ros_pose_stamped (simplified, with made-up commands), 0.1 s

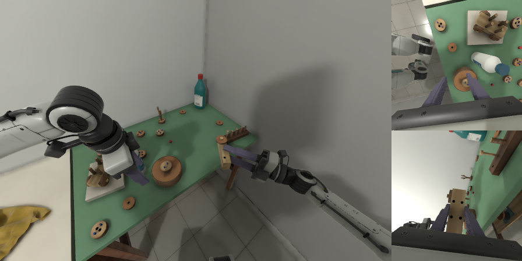R 458 -157 846, 55 84 0, 0 0 -100, 43. L 382 144 885, 12 -8 -99, 90 44 8, 61. Base. Head -6 43. Camera 152 -8 1262, 73 -7 -68, -10 -100 0
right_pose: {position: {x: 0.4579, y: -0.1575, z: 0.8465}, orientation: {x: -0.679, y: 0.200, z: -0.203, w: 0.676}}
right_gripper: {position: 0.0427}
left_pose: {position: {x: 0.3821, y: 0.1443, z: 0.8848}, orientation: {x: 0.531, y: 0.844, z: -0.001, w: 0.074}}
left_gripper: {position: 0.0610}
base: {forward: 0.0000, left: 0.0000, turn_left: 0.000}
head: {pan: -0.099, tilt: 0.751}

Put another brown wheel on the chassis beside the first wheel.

right_pose: {position: {x: 0.4579, y: -0.1574, z: 0.8468}, orientation: {x: -0.679, y: 0.200, z: -0.204, w: 0.677}}
right_gripper: {position: 0.0327}
left_pose: {position: {x: 0.3746, y: 0.1606, z: 0.8758}, orientation: {x: 0.601, y: 0.796, z: 0.022, w: 0.064}}
